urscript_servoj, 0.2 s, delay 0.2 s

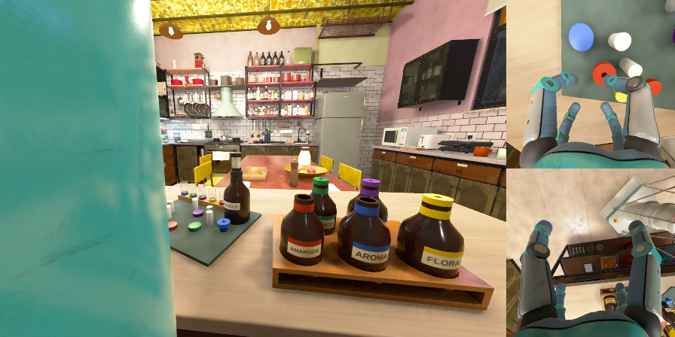R joints 80 87 -49 133 116 -99 -22, 306 -297 304, 0 0 -100, 0 100 0, 126, tips 0 -73 123, 72 0 123, 0 72 123, -72 0 123. L joints 61 127 -122 93 -52 41 -52, 87 726 71, 0 1 -100, 100 -9 0, 52, tips 0 33 123, 32 0 123, 0 -32 123, -32 0 123. Torso joints 448. Base. Head 59 12. Camera 124 80 295, 51 84 -20, 86 -52 0
servoj([1.4040, 1.5175, -0.8531, 2.3171, 2.0295, -1.7257, -0.3754]) # right
rq_move(0) # right
set_thumb([0.000, -0.073, 0.123]) # right
set_index([0.072, 0.000, 0.123]) # right
set_middle([0.000, 0.072, 0.123]) # right
set_ring([-0.072, 0.000, 0.123]) # right
servoj([1.0655, 2.2116, -2.1249, 1.6182, -0.9098, 0.7075, -0.9149]) # left
rq_move(151) # left
set_thumb([0.000, 0.033, 0.123]) # left
set_index([0.032, 0.000, 0.123]) # left
set_middle([0.000, -0.032, 0.123]) # left
set_ring([-0.032, 0.000, 0.123]) # left
set_torso([0.448])
set_base([0.000, 0.000, 0.0000])
set_head([1.0284, 0.2016])

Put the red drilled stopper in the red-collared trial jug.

servoj([1.0332, 2.1781, -2.0501, 1.6294, -0.9448, 0.7209, -0.7667]) # left
rq_move(150) # left
set_base([0.000, 0.000, -0.0003])
